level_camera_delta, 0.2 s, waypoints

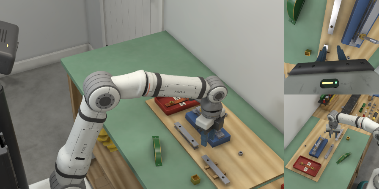R 223 1071 1111, 0 100 0, 67 0 74, 34. Base. Camera 1154, -1 62 79, 100 1 0

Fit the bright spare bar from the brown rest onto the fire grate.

R512511450500523500500 B500500500
